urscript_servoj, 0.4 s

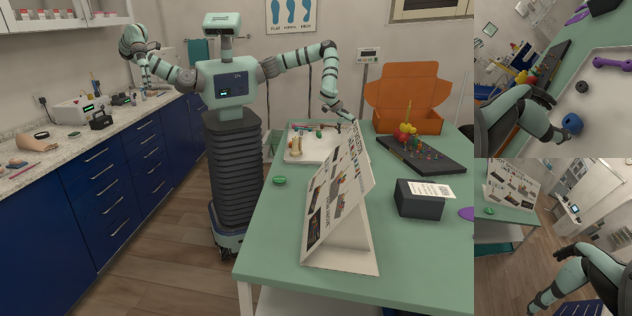R joints 49 129 -20 111 141 -78 42, 392 -401 396, 0 0 -100, 100 0 0, 81, tips 13 -10 103, 18 89 104, 3 90 105. L joints 104 86 -124 109 -145 68 -87, 489 450 74, 1 0 -100, -63 -78 0, 49, tips 12 -8 105, 18 -70 105, 3 -70 105. Torso joints 247. Base. Camera 1611 -334 600, -88 19 -44, 25 97 -8
servoj([0.8544, 2.2501, -0.3474, 1.9354, 2.4623, -1.3575, 0.7391]) # right
rq_move(0) # right
set_thumb([0.013, -0.010, 0.103]) # right
set_index([0.018, 0.089, 0.104]) # right
set_middle([0.003, 0.090, 0.105]) # right
servoj([1.8083, 1.5028, -2.1624, 1.8984, -2.5316, 1.1929, -1.5164]) # left
rq_move(101) # left
set_thumb([0.012, -0.008, 0.105]) # left
set_index([0.018, -0.070, 0.105]) # left
set_middle([0.003, -0.070, 0.105]) # left
set_torso([0.247])
set_base([0.000, 0.000, 0.0000])

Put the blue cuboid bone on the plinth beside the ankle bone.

servoj([0.8559, 2.2511, -0.3489, 1.9359, 2.4630, -1.3571, 0.7386]) # right
servoj([1.7123, 1.4463, -2.1528, 1.8629, -2.5880, 1.1441, -1.4136]) # left
set_index([0.018, -0.069, 0.105]) # left
